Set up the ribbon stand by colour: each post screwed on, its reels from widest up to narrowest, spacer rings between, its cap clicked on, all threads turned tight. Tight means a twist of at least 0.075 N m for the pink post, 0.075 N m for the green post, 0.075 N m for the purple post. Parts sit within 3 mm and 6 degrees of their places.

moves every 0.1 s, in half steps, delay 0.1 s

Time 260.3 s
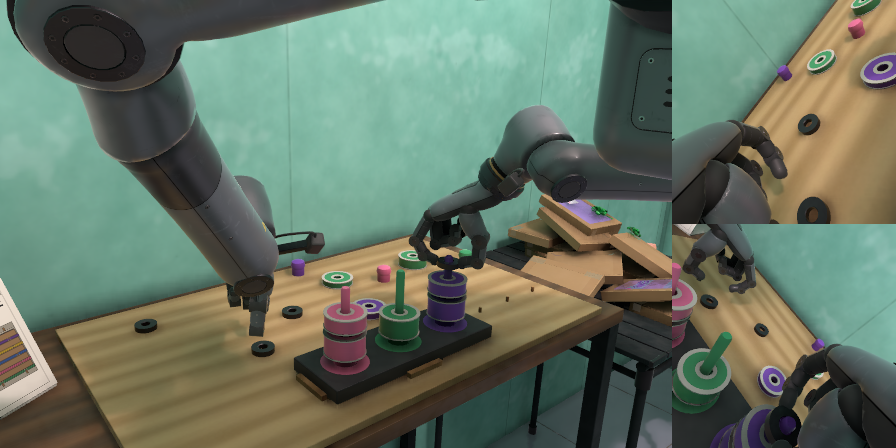C518 R542581452500600500416500554015t517524607i526567609m506545564r486543557e653540443 L472598438500600500517500401026t517483610i527425610m506456574r487460566e467494345

R501520498t501504499i500494498 L503510499t500499498i500500499m500499500r500499500
R501510498t500501499i500498499 L502510501t500501500i500502499r500500499
R500502500t500499500i500501500 L502512501t499502500i500498501m500500502r500500502
Rt500498500i500501500 L502512501
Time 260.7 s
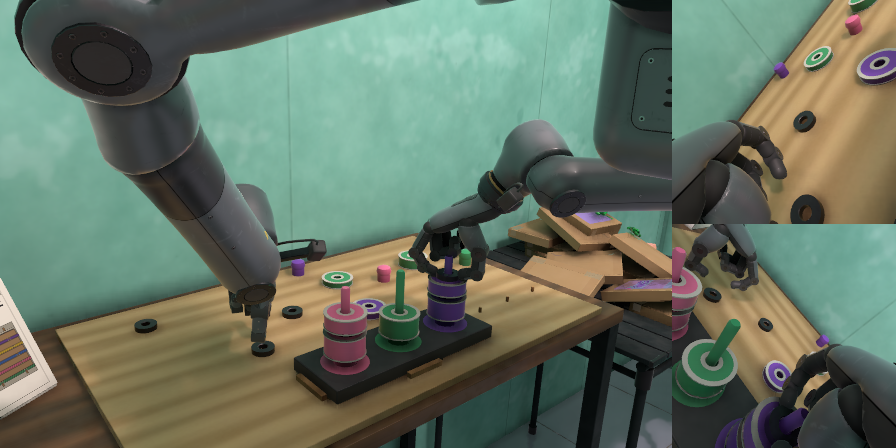C518 R542585452500600500416500554015t517524608i526568609m506545564r486543557e653540442 L473600438500600500517500401025t517483609i526426608m506456574r487459566e468496345

Rt500498500i500501500 L502516501t500500499r500500501
Rt500497500i500502500 L499526502
Rt500494500i500506500m500500502r500499502 L500538500t501497499i500503500
Ri501507500m500501505r500499505 L500536500t500495500i499505500
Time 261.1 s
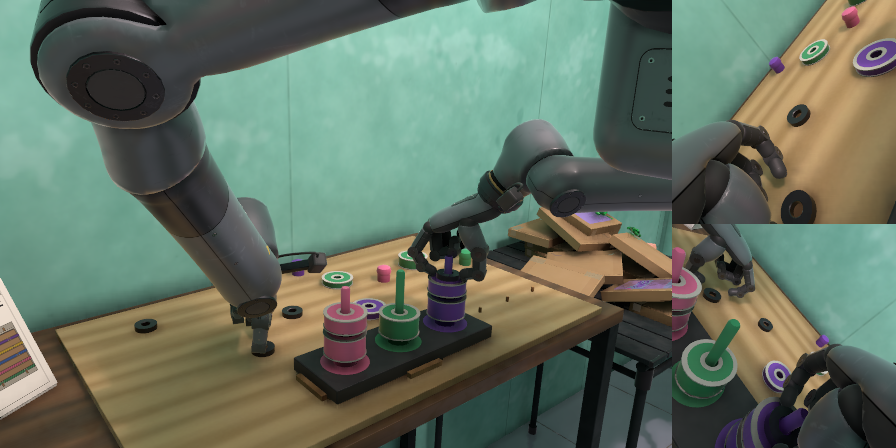C518 R542585452500600500416500554020t516521608i526570609m506545564r486543557e653540442 L473605438500600500517500401026t517483608i527425609m506456575r487460567e469500345

Rt501497500i501505500m500499508r500499505 L500528500t500495500
Ri500502500r500499506 L500516500i500505500
Rm500498509r500499505 Lt500498500i500505500
Rm500500508r500499504 Lt500498500
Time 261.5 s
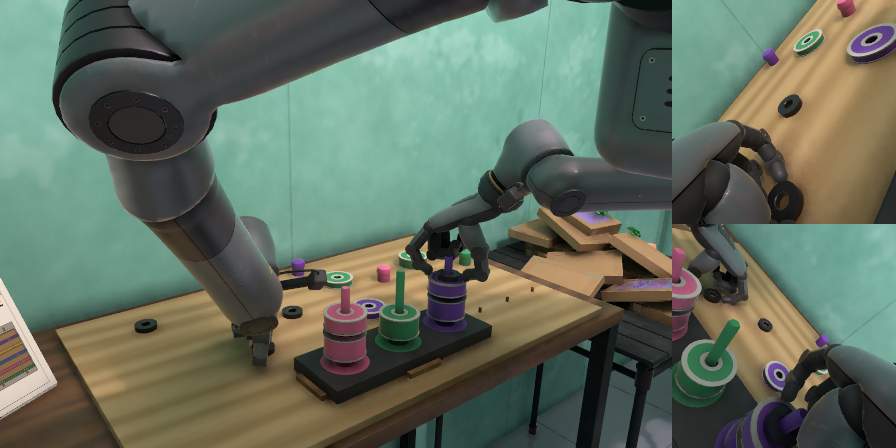C518 R542585452500600500416500554026t517517608i527576609m506544571r487541563e653540442 L473610438500600500517500401018t517479607i526431609m506456575r487460567e471505346

Rm500501508 Lt500501500i500501500
Rr500500501 Lt501498499i500502499m500500498r500500498
Rm500501501r500500501 Lt501495499i500505498m500500497r500500497
Rm500500496 Lt501494499i500506498
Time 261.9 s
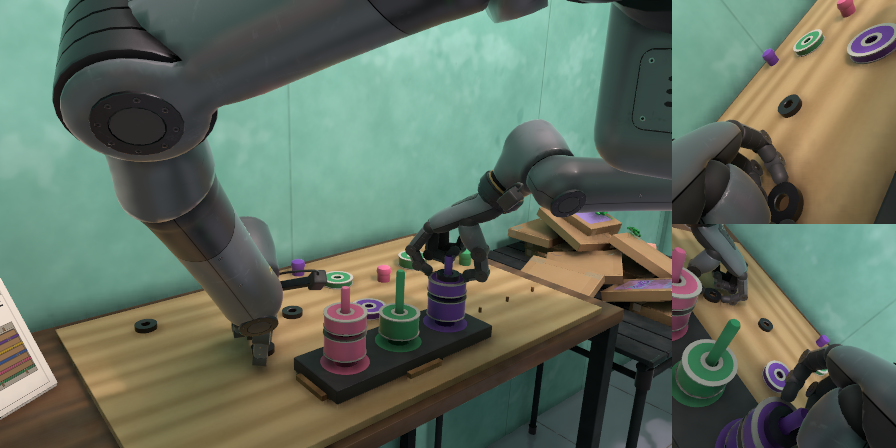C518 R542585452500600500416500554027t517517608i527576609m506544580r487540566e653540442 L473610438500600500517500401017t517478607i526432608m506456574r487459566e471505346

Lt500493499i499507498m500500497r500500497
R499496502m500499496 L501500498i499508498m500500497r500500497e498494503
R500478500 L502480497m500500497r500500497e492476502
R497454501500498500500 L507452495m500500497r500500497
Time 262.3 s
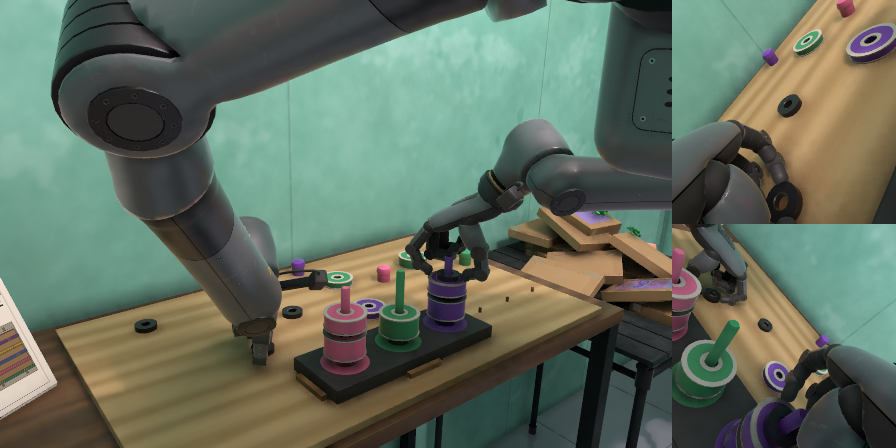C518 R542584452500600500416500554026t517517608i527576609m506544576r487540567e653540442 L473609438500600500517500401015t517476607i526433609m506456570r487459562e471505346

R486432508500494500500e481488533 L526422487500496500500t501496499i499506498m500500497r500500497
R469426521500490500500 L545406475500492500500t502498499i500504498m500500497
R444460541501484498500 L556400470500490500500m500500497r500499498
R421504556501476498500 L565404468498490499500t501497499i499505498
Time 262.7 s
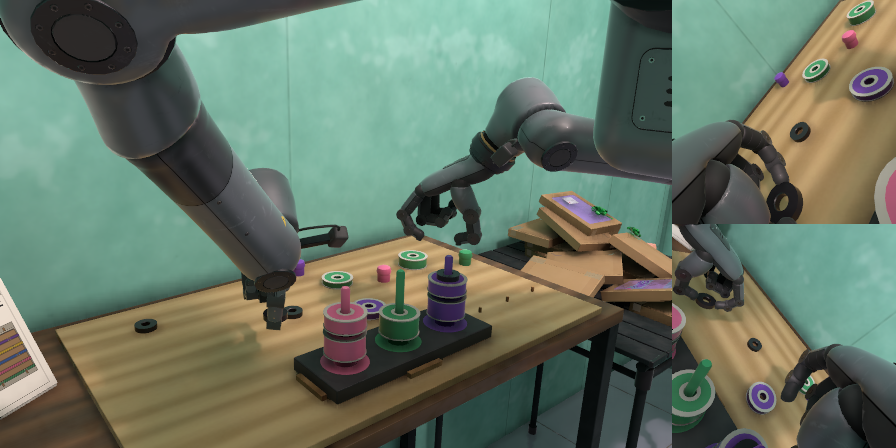C518 R537571455500600500413500548026t517517608i527576609m506544575r487540567e649538448 L480592434500600501521501402015t517476608i526432609m506456567r487459559e467493342

R412530560500472500500 L570410467498490499500i499506498m500499498r500499499e495440472
R416542558499470502500 L571420465498490499500t500496498i499507497r500499499
R440566544499472502500 L562448469t500495498i499508497
R463586527499476502500 L549480475498498499500t501494498m500500499r500499499
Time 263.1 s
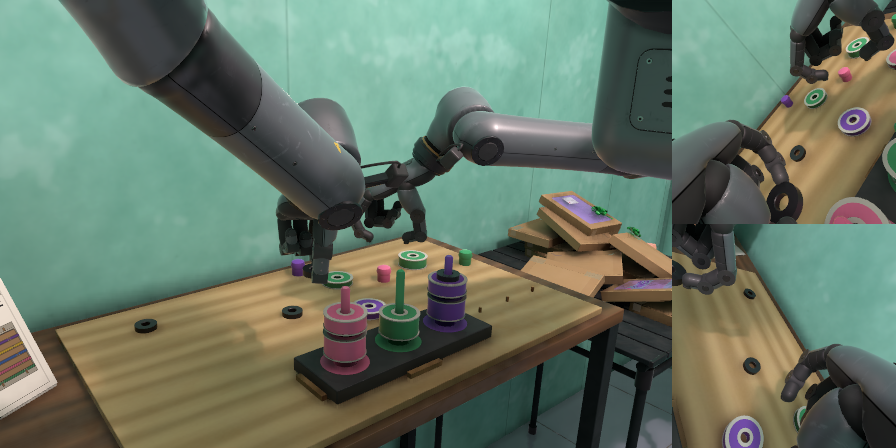C518 R519578468501600500404501529026t517517608i527576609m506544575r487540567e634536458 L495573427500600501528501404016t517476608i526432609m506455564r487458557e466481334

R479578516502486501500 L529496486
R486556508502494501500 L509500496500500500500t501497499i499506498
R494532503 Lt501499499i500504498
R500512500499498502500 L500500500m500500501r500500501
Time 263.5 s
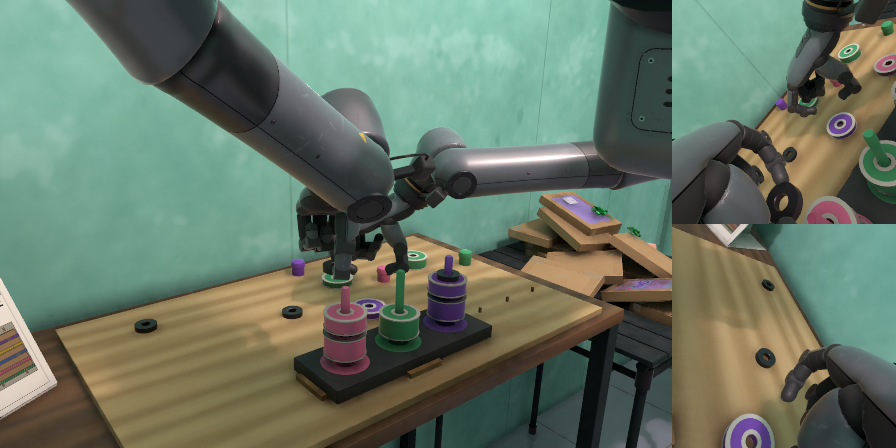C518 R515593471501600500402501520026t517517608i527576609m506544575r487540567e627536459 L499572425500600500529500404015t517476608i526432609m506455563r486457557e466481333

R503502499 Lm500500502
Lr500501501
hold
Rt500498503i500503505m500500504
Rt500491511i501512513m500506522
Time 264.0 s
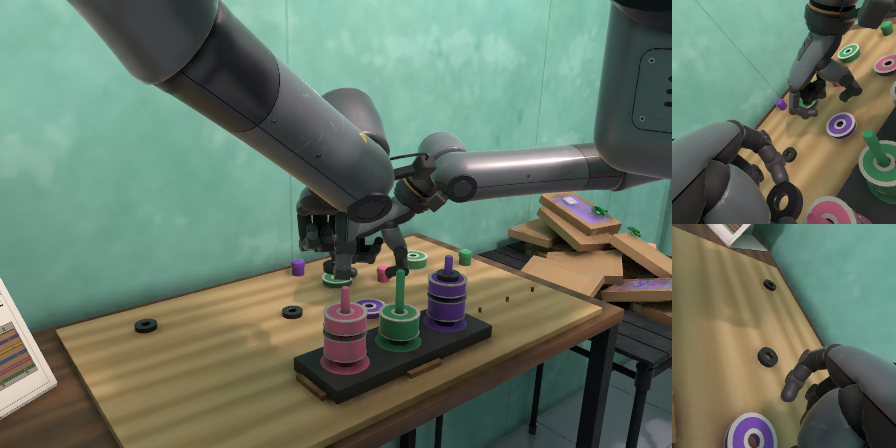C518 R515593471500600500402500519026t517517608i527576609m506544575r487540567e627537458 L500572425500600500529500404016t517476607i526432609m506455565r487458558e466481333

Rt499480515i502523514m500529543
Rt500475511i502525508m500552543
Rt500480503m500552526
Rm500537507
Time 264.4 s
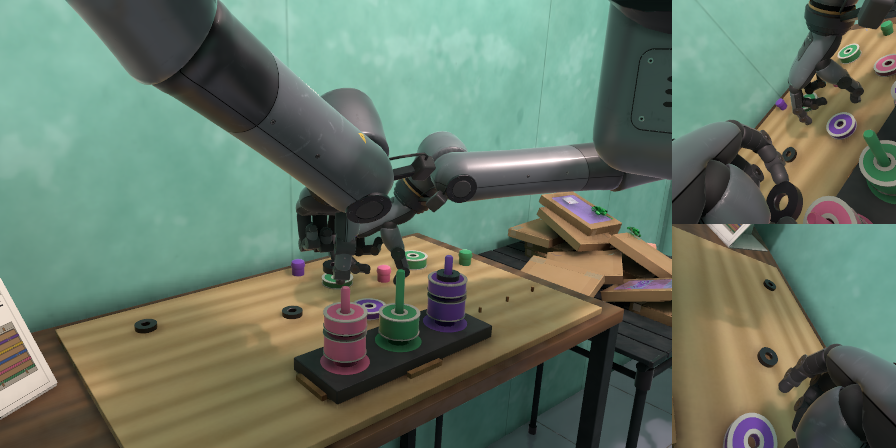C518 R515593471500600500402500519069t516498623i528600624m506569618r487540567e627537458 L500572425500600500529500404016t517476607i526432609m506455565r487458558e466481333

Rt500495499m500518500
hold
hold
hold
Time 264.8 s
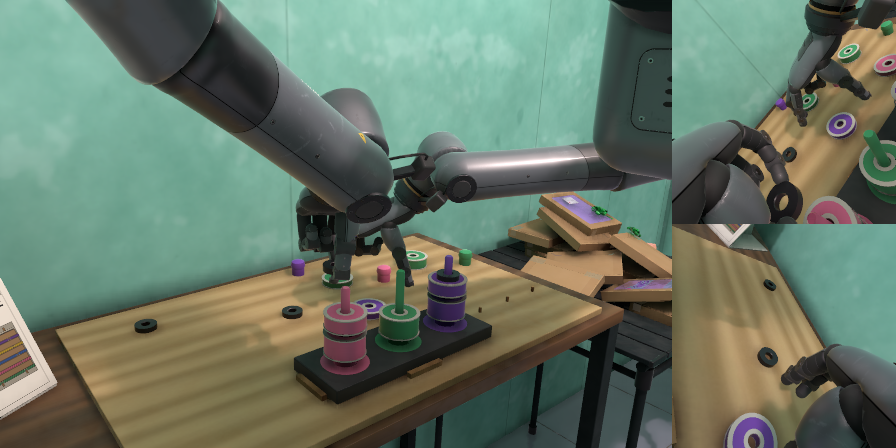C518 R515593471500600500402500519096t517487622i529606623m506606625r487540567e627537458 L499572425500600500529500404016t517476607i526432609m506455565r487458558e466481333

L507506495
Rt500503501i499493501m500498500 L512510491
R498504499t500508502i499488501m500492500 L516514488
R498508496t500511502i499485501m500489500 L513514489
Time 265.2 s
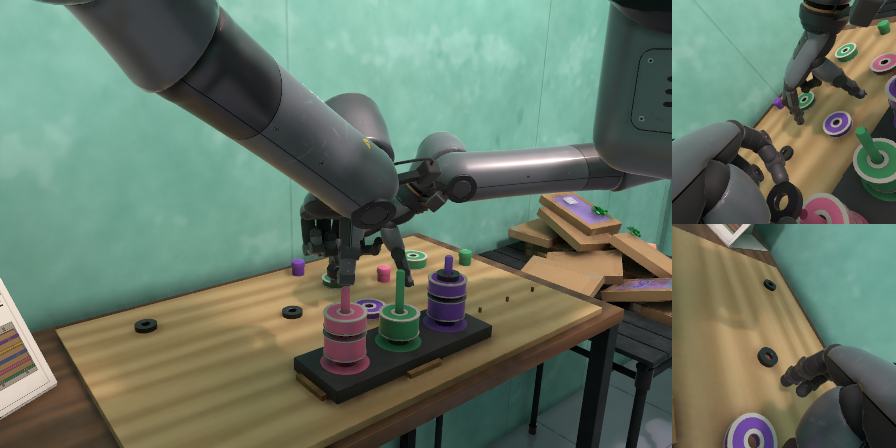C518 R515593471500600500402500519096t517488622i529601624m506606625r487540567e627537458 L501573424500600500529500404016t517476607i526432609m506455565r487458558e466482333

R498512496t500510501i499494500m500489500 L508514493
R498516496t500511500i500495500m500489500 L504514498
R496518495t500502500i500498500m500499500 L499512502
R498522496t500506501i499494500m500498500r500500498 L496512502
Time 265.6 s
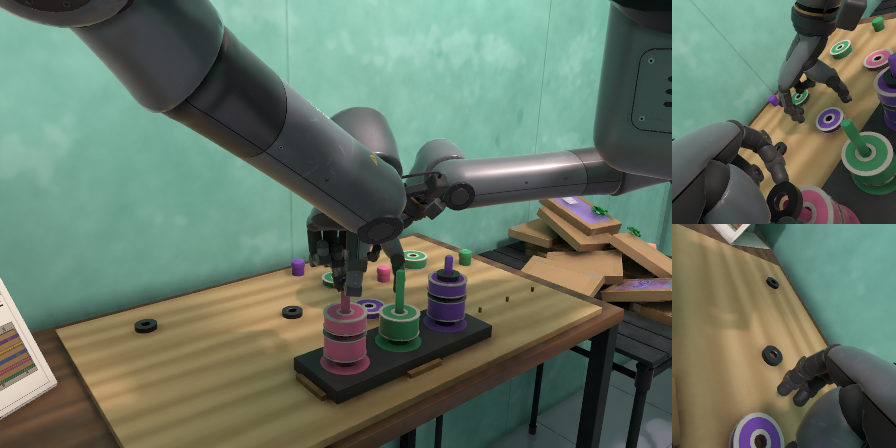C518 R514596470500600500402500519072t517502624i528590625m506592625r487540567e627538457 L503577423500600500529500404016t517476607i526432609m506455565r487458558e466485333

R498528499t500503500i500496500m500496500r500499500 L499514502
R498532499t500502500i500495500m500495500r500500501 L501518498
R500528500t500500499i500495500m500495500r500500501 L501524498e501512510
R500522500t500502499i500495500m500495500 L500530500
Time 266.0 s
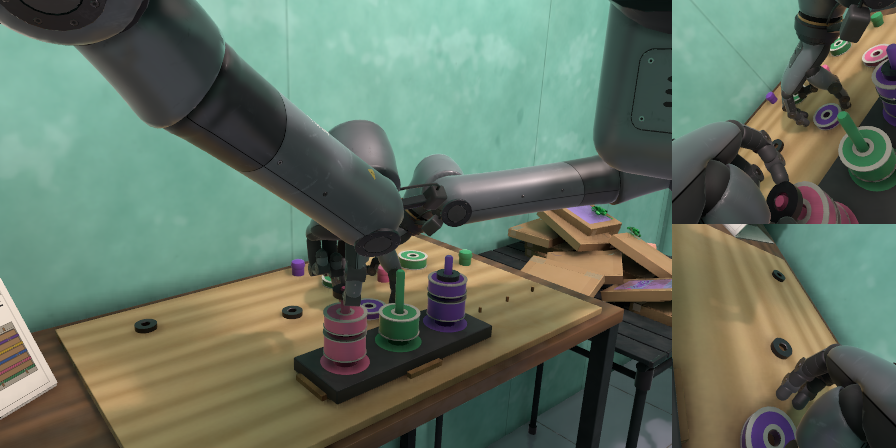C518 R513602470500600500402500519065t517505624i527585625m506588625r487540567e625539456 L503580423500600500529500404016t517476607i526432609m506455565r487458558e466487334

R500512500i500495500m500495500 L501528503
Rt500505500i500495500m500495500 L500520500i500503499r500500501
Rt500506500i500495500m500495500 L500508500t500499500i500501500r500500501
Rt500506500i500495500m500495500 Lt500501500i500499500r500500499
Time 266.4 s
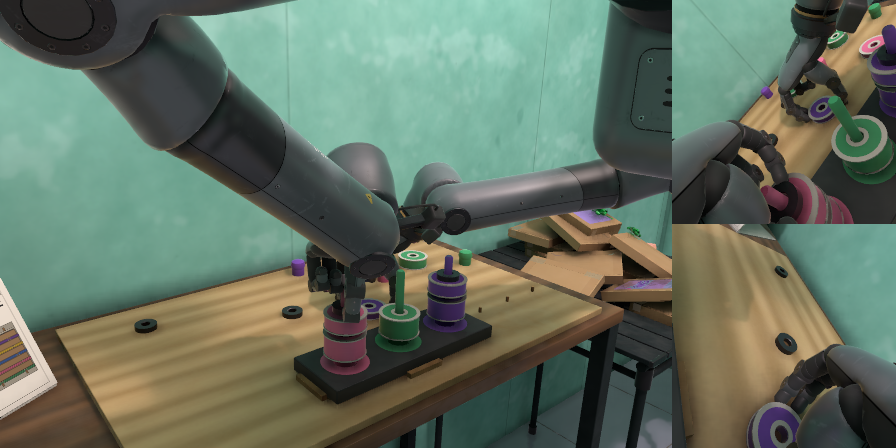C518 R513605470500600500402500519056t517508623i526578625m506582625r487540567e625540455 L502585423500600500529500404016t517476607i526432609m506455565r487458558e467490335

Rt499500500i500499500m500495500 Lt500502500i500499500r500500499
Rt500499500m500495500 Lt500502500i500498500
Rt500504500i500498499m500499499 Lt500503500i500498500
Rt501512500i500496500m500498499r500500498 Lt500506500i500494500m500500502r500500502
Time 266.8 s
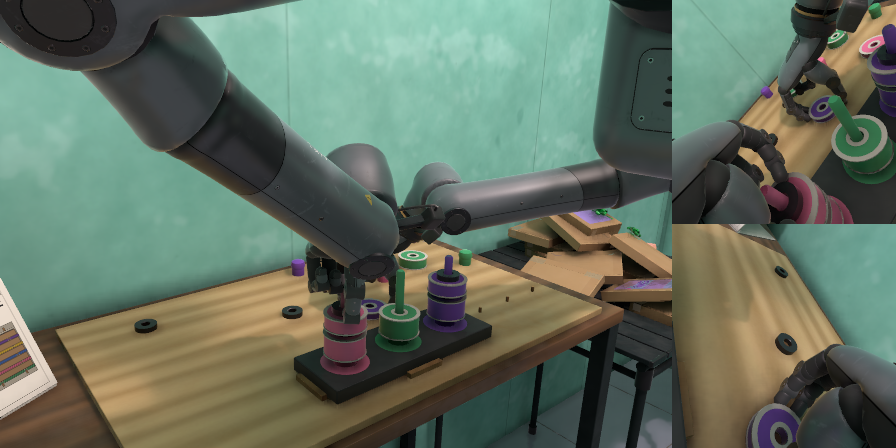C518 R513605470500600500402500519053t517508623i526577625m506578625r487540567e625540455 L502585423500600500529500404019t517479608i526430609m506455565r487458558e467490335

Rt501517499i500494499m500496499r500500497 Lt500504500m500502505r500501505
Ri499493499m500494499r500500497 Lm500501505r500502506
Ri499491499m500493499r500500497 L502498501m500502508r500501505
Rr500500497 L500480500m500501508r500500504
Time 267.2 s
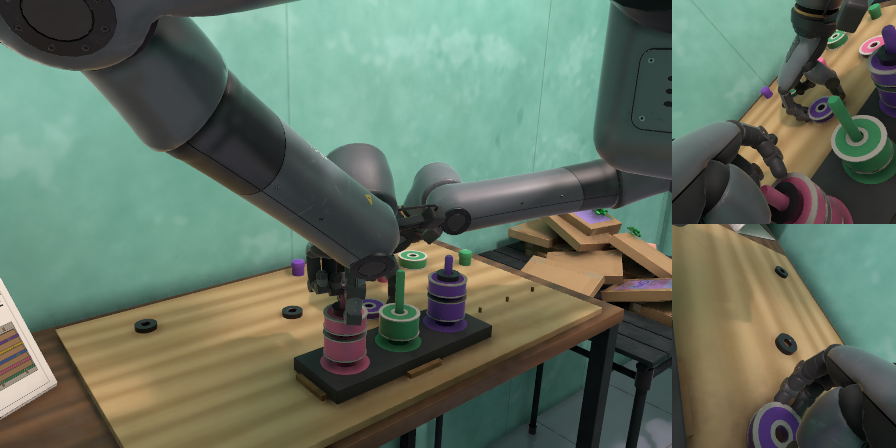C518 R513605470500600500402500519050t517511624i526577625m506579625r487540564e625540455 L503585423500600500529500404025t517483608i527425609m506457569r487460563e467490335

R500496500r500500497 L499458502m500500508r500500503
R504476498r500500497 L494440515m500497506
R509452496 L485438530500504500500m500498500e496450511
R523428488500502500500r500501497 L471478555500508500500m500499498
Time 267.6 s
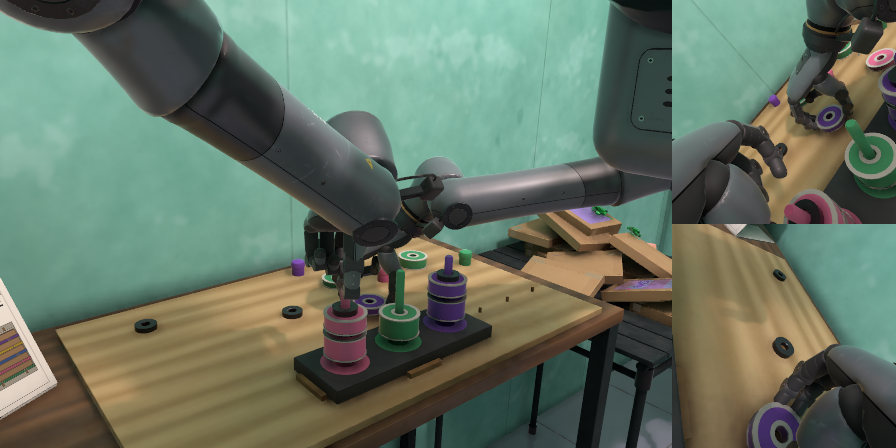C518 R514601469500600500402500519050t517511624i526577625m506578625r487540560e625539455 L501576425500600500528500404026t517483608i527424609m506456578r487460566e466485334

R538408478500504500500 L461528577499508502500m500500497
R550404473501506498500 L456554585499510502500
R557404468499506497500r500501499e558478512 L457558583500512500500
R561408466498506499500e557476510 L458560582501512498500
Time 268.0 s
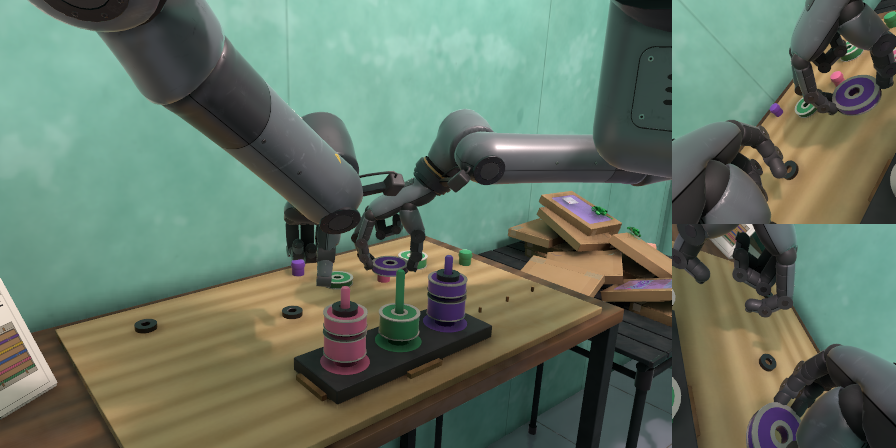C518 R523581465500600501403500523050t517511624i526577625m506578625r487541558e635536457 L493582441500600499521499402026t517483608i527424609m506456575r487460566e466485346

R562418464e554478503 L459560580502510501500
R553448468500502500500e546484496 L460556578502510501500
R542478476e536488493 L462552575502508501500
R524494486499502497500 L468540560502504501500
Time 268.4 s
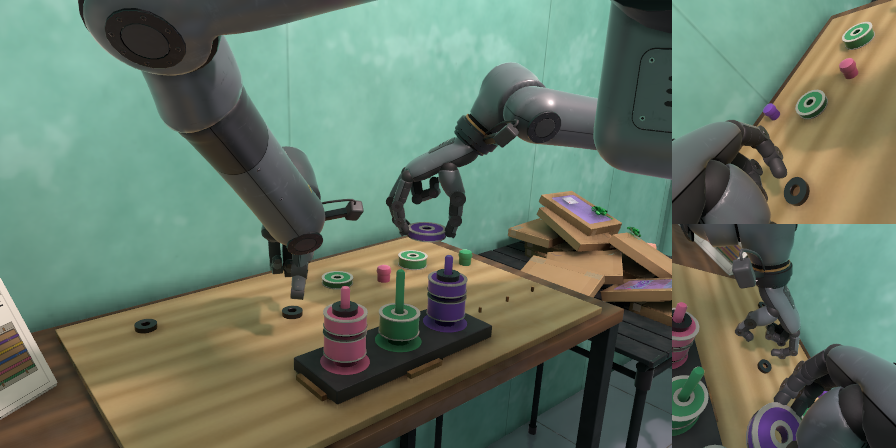C518 R535567458499600501403499525050t517511624i526577625m506578625r487542557e647532458 L484594458500600500513500401026t517483608i527424609m506456575r487460566e471493362

L476526542502502501500
L486512520
hold
L500500500
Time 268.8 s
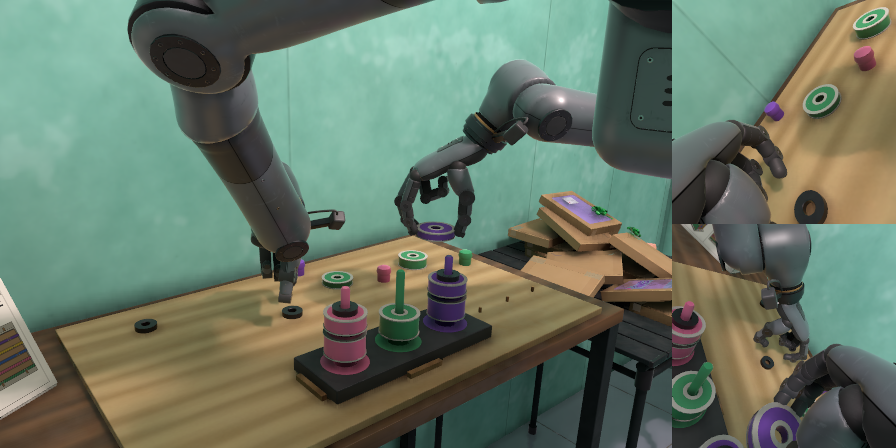C518 R537567457500600500403500526050t517511624i526577625m506578625r487542557e649531457 L479599466500600500512500401026t517483608i527424609m506456575r487460566e475497371

hold
R501502498
R510508487
R518512476
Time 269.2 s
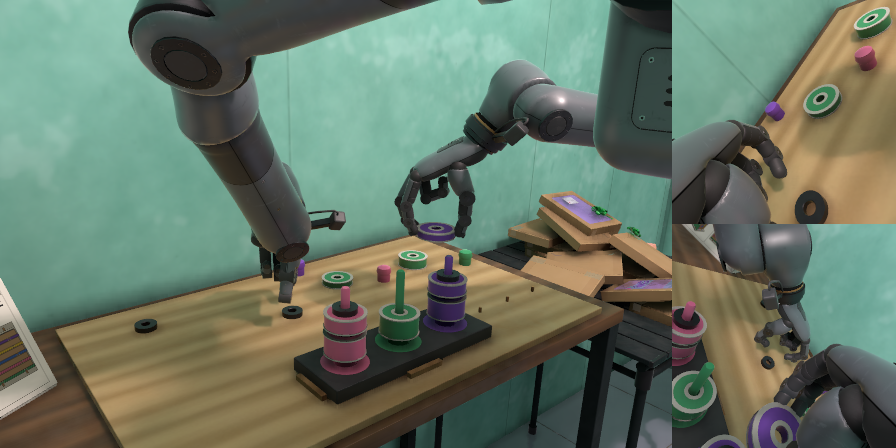C518 R537567456500600500403500526050t517511624i526577625m506578625r487542557e649531457 L479599466500600500512500401026t517483608i527424609m506456575r487460566e476497371

R522514474
R518516476 L501502498
R511518485 L505514503
R504518493 L508528507
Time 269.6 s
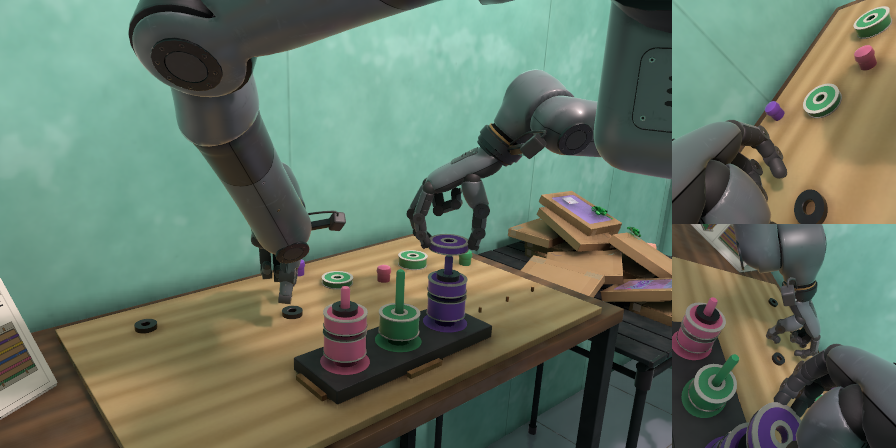C518 R541570451500600500403500526050t517511624i526577625m506578625r487542557e653532454 L480599466500600500512500401026t517483608i527424609m506456575r487460566e476497371

R500516500 L506540506
R499514502 L502544504t501497500i500503500
R499514502 L502538501t500495500i499505500
R500516500 L502524501
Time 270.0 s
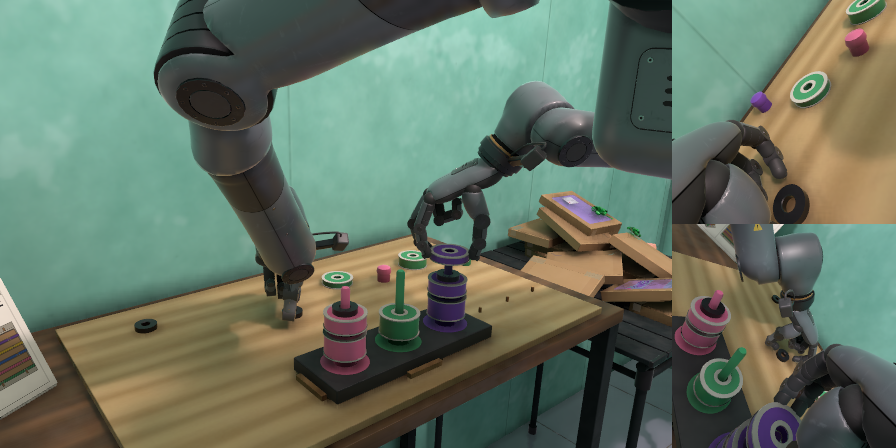C518 R541574451500600500403500526050t517511624i526577625m506578625r487542557e654533452 L481608467500600500512500401024t517482608i526426609m506456575r487460566e479504373

R501520498 L500510500t500497500i500505500
R501522498t502514499r500501499 L501506498t500498500i499505500
R500520500
R499516502t502511499i499494499m500495499 Lt501500500i500500501
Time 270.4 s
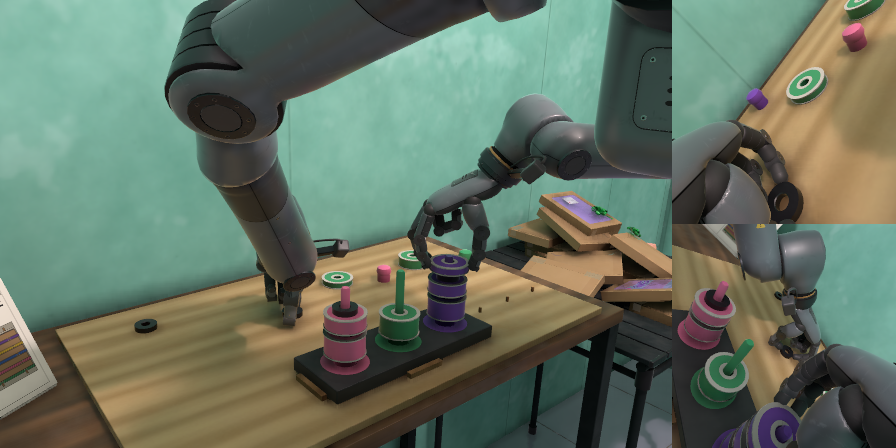C518 R541578450500600500403500526050t517511624i526577625m506578625r486543557e655534451 L481610468500600501512501401018t517478607i526432609m506456575r487460566e480507373

Rt500504500i500498500m500498500 Lt501499500i500502499m500500499
R500500500t499500500i500501500m500501500r500499501 Lt501495499i500504498m500500497r500500497
Rt499499500i500502500m500502500 Lt501494499i500506498
Rt500498500i500502500m500502500 Lm500500497r500500497
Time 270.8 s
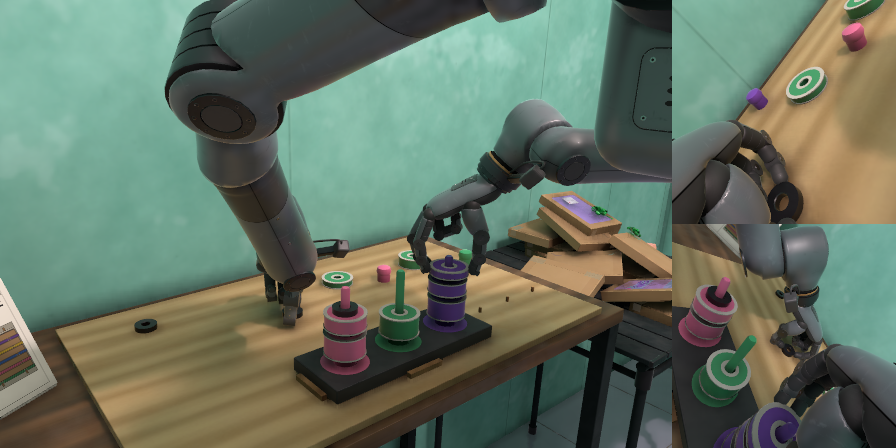C518 R541579450500600500403500526053t516510624i526578625m506579625r486542557e655534450 L481610467500600501512501401016t517477607i526433608m506456573r487460565e480507373

Rt500498500i500502500m500502500 Lt500493499i499508498m500500497r500500497
Rt500495500i501507500m500507500r500500501 Lm500500497r500500497
Rt500495500i501509500m500508500r500499505 Lm500500497r500500497
Rt500497500r500499505 Lm500500497r500500497
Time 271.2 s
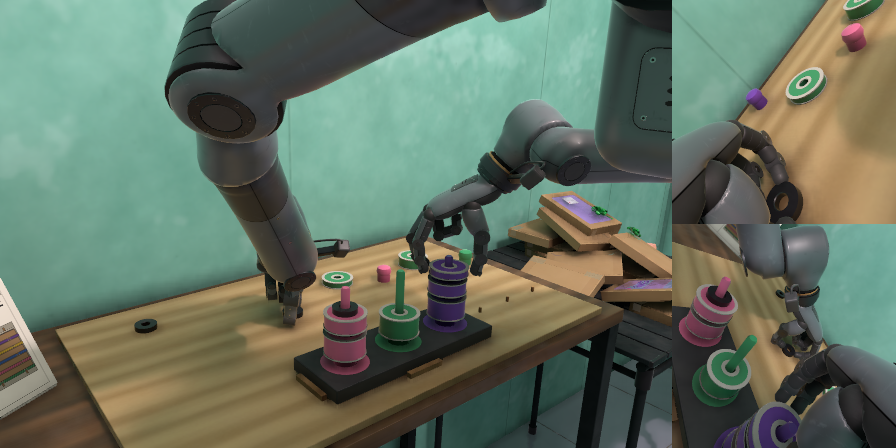C518 R541579450500600500403500526061t516506624i527583625m506584625r487542558e655534450 L481610467500600500512500401015t516476607i526433609m506456570r487460561e480507373

R499496502r500499506 L498502499
R499480506r500499505 L500482496t502494498m500500497r500499498
R498466515t501501500 L508456491e477456491
R499472546500506500500r500500502 L529428478e465438480
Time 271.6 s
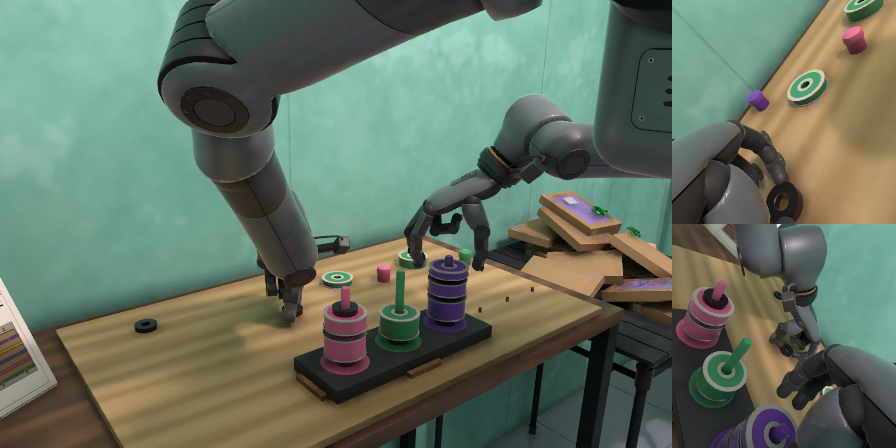C518 R541576451500600500403500526068t516504624i527588625m506589625r487540565e655534451 L481607467500600500512500401014t516476608i526433609m506456566r487459558e479506372

R498488580500514500500 L551414463500498500500m500499498r500499499e462434462
R499508598500520500500r500500501 L567416451e466442455
R497522605500524500500 L575420446498496499500
R497532605500526500500 L577424443
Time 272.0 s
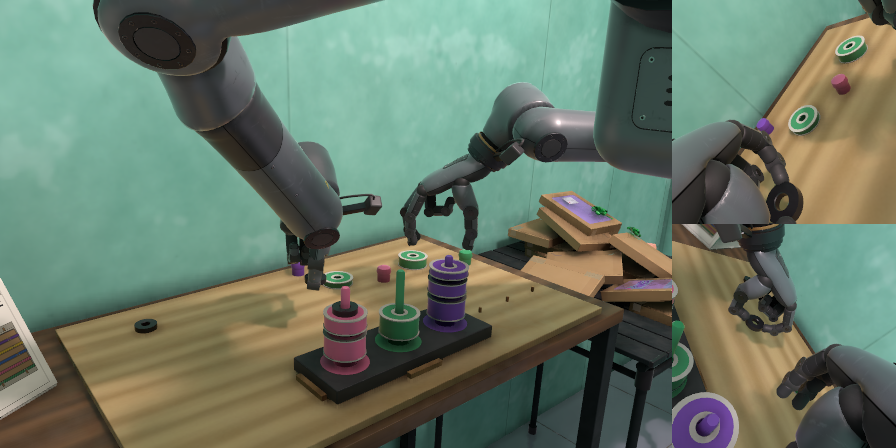C518 R541576469501600500407501537067t517505624i527588625m506589625r487540567e654530455 L493589459500600501513501401015t516476608i526433609m506455564r487458557e472493365

R497532602502528501500 L577426443498496499500
R497532602502530501500 L580434442e488462472
R498530603502530501500 L581446440
R497532605502530501500 L567474451497498501500
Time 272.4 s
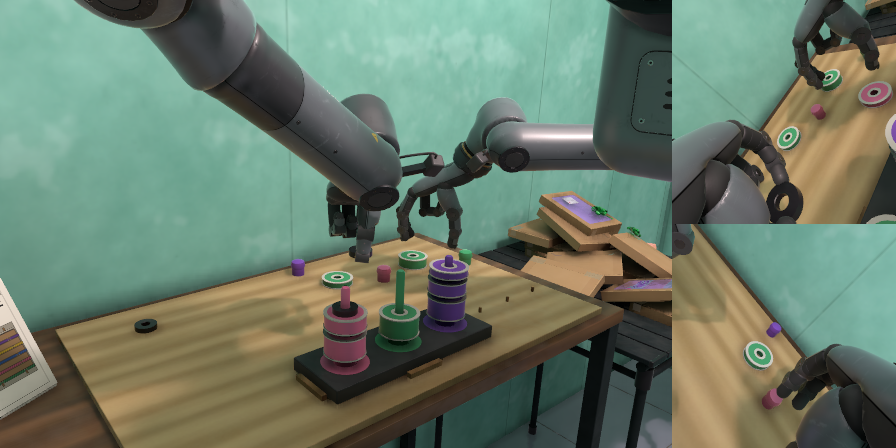C518 R540583492500600499417501556067t517505624i527588625m506589625r487540567e649532457 L510574446500600501516501401015t516476608i526433609m506455564r487458557e468484357

R496532604502528501500e456502512 L548498465
R496532599500522500500 L524506482
R495530592500518500500 L507504495
R498524571503512499500
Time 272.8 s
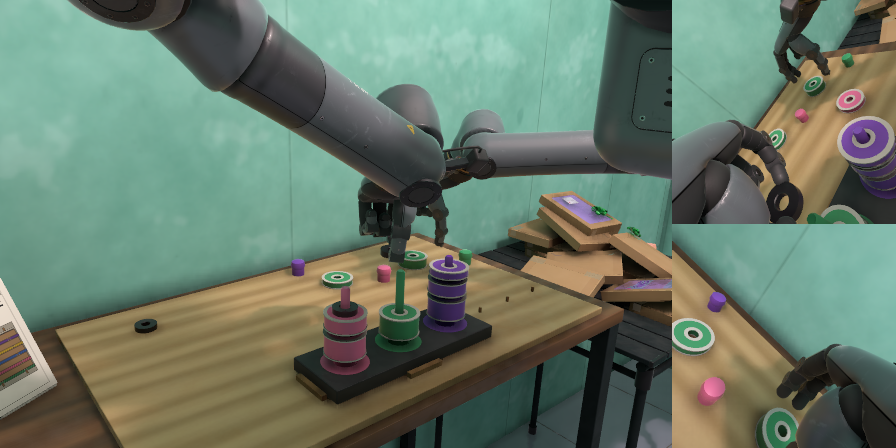C518 R539589514500600499429501571067t517505624i527588625m506589625r487540567e640533460 L519572440500600500517500401015t516476608i526433609m506455564r487458557e468485356

R498516547503506499500
R499508522
hold
hold
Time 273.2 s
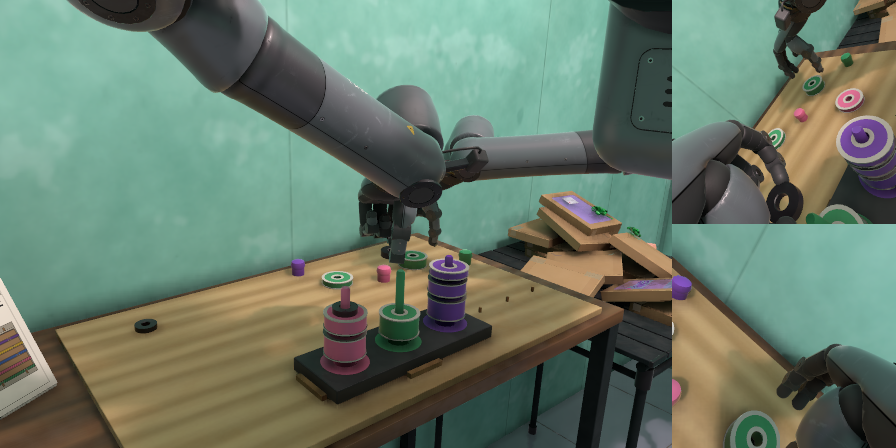C518 R539592523500600500432501574067t517505624i527588625m506589625r487540567e633533462 L519573440500600500517500401015t516476608i526433609m506455564r487458557e468485356

hold
L506504494
L511510488
R500500500 L513514485
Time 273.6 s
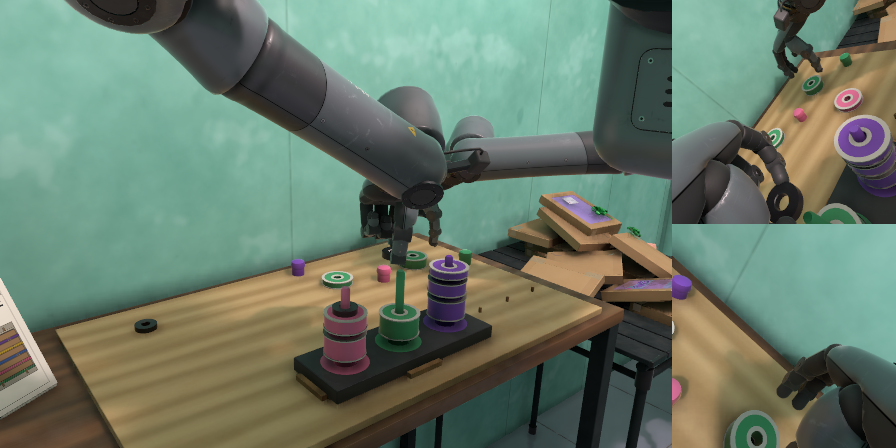C518 R539592523500600500432500574067t517505624i527588625m506589625r487540567e634533462 L520573439500600500517500401015t516476608i526433609m506455564r487458557e468485356

L511512485
L508510491
R500502500 L504512498
R496514500 L500514500
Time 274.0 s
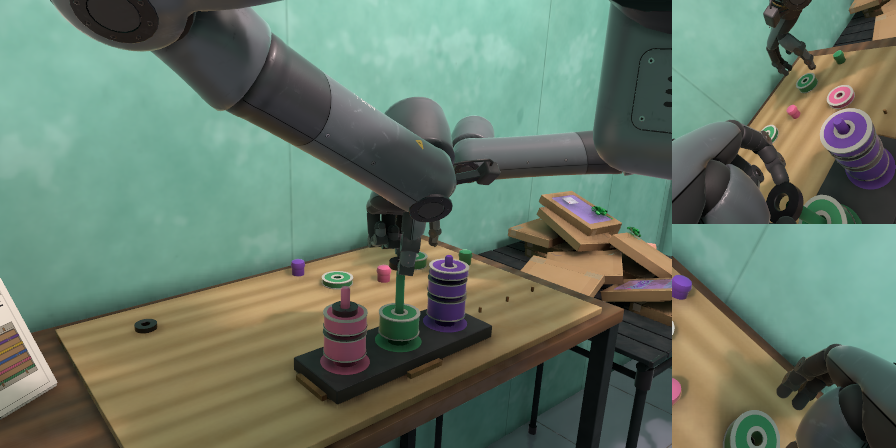C518 R539592523500600500432500574067t517505624i527588625m506589625r487540567e633533462 L522576437500600500517500401015t516476608i526433609m506455564r487458557e468488355

R491530499t500502500i500498500m500497500 L497512501
R491540499t500505500i500496500m500495500 L497514501
R496544500i500496500 L500518500
R498536499t500504500i500496500m500495500 L502528501e504518505
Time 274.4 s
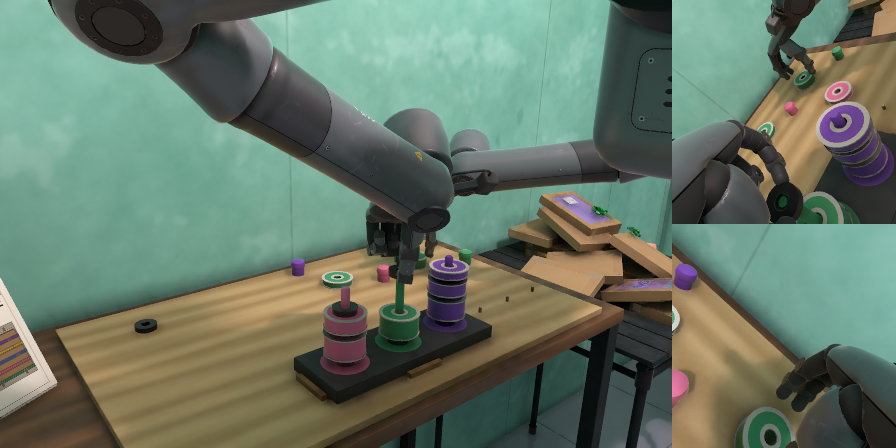C518 R537599523500600500432500574061t517508624i527586625m506585625r487540567e631534461 L521579437500600500517500401015t516476608i526433609m506455564r487458557e468490355

R498524499t500504500i500495500m500495500 L502538501e506524506
R500512500t500504500i500495500m500495500 L500546500e507530504
Rt500504500i500495500m500495500 L500550500501500498500e508532502
Rt500499500i500495500m500499500 L503540499
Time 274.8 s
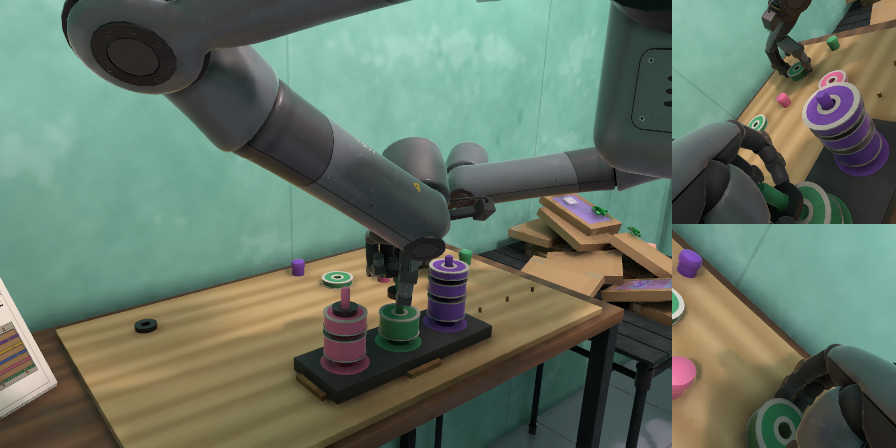C518 R537604523500600500432500574052t517511624i527580625m506580625r487540567e628536459 L521588437500600500517500401015t517476608i526433609m506454564r487458557e470495356

Ri500495500 L501526498t501496499i499506498r500499499
Rt500505500i500499500m500497499r500500499 Lt501499499i500502499r500499500
Rt500512499i500498499m500495498r500500497 Lt500501500i500499500r500501500
Rt501516498i500496499m500493498 Lt500502500i500499500r500501501
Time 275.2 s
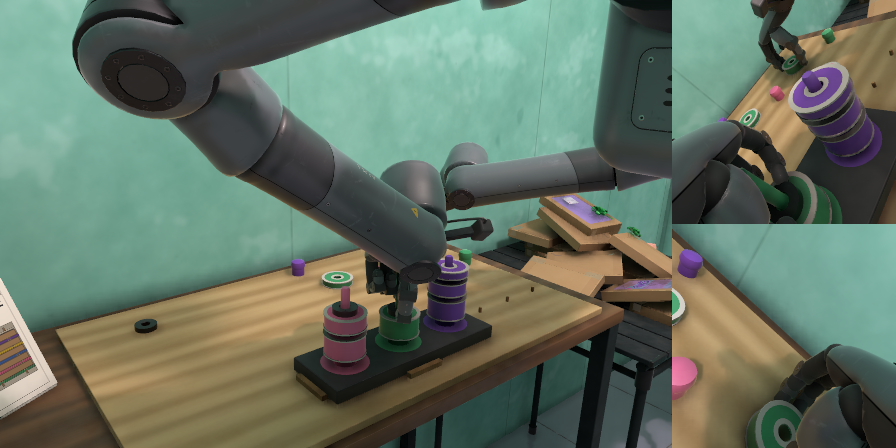C518 R537604523500600500432500574051t517511624i526578625m506579625r487540566e628536459 L522593437500600500517500401016t517476608i526432609m506454564r486457557e471500356

Rr500500497 Lt500502500i500499500
Rt501514499i499493500m500492499r500500497 Lt500503500i500498500
Rr500500497 Lt500506500i500494500m500500502r500500501
Rr500500497 Li501494500m500499504r500501505
